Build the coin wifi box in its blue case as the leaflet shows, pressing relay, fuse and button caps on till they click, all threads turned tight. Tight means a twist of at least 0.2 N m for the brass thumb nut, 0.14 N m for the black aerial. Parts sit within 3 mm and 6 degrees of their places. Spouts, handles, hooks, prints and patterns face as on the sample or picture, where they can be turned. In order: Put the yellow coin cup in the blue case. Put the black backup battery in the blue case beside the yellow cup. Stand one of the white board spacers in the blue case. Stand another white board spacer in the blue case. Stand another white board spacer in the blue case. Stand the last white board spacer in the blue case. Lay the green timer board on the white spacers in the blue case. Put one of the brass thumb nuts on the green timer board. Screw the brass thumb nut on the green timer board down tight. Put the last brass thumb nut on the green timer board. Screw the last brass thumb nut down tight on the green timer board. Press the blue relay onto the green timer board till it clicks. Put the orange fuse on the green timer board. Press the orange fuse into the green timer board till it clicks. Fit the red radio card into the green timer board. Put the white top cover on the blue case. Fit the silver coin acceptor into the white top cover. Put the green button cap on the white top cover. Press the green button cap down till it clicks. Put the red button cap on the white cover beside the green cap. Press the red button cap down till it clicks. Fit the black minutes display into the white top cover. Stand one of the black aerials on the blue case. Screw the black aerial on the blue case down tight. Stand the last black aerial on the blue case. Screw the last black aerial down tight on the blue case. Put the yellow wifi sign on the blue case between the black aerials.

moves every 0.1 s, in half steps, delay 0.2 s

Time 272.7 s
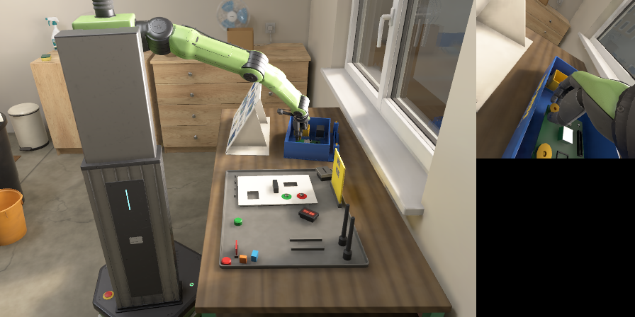C530 R566696638500600504529496596022t515528625i523565624m507564625r490543556e514600586

R500502500491500493500t500498500m500503500r500499502
R498502500493500493500i500500501m500502500r500499505
R498500500496500496500i500501501r500499505
Ri500502501r500499506
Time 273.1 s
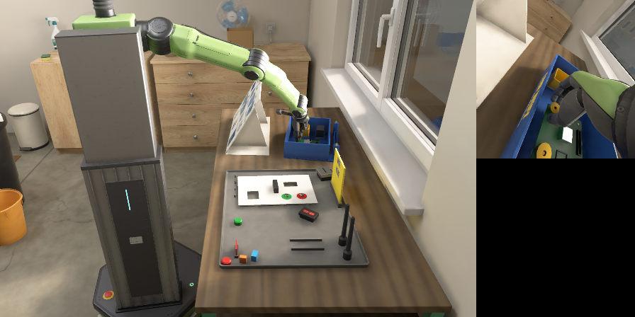C530 R566696638504600500529499596027t515525625i523567624m507568625r490542557e515599587

Rr500499505
R500500500r500499504
hold
hold
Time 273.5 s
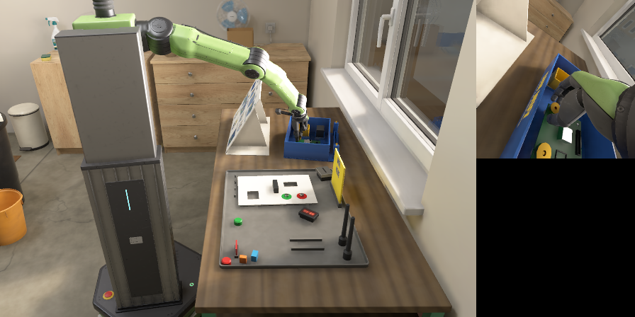C530 R566696638505600498529500596029t515524625i523569625m507569625r490541564e515597587

Rr500500501
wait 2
R511496485t500504499i500499500m500499500
R522494476t501508498i500497499m499497499r500500498
R522496498506504494500t500502500i501500500m500499500r500499500
R514498529507508489500t500504499i500496499m500498499r500500499
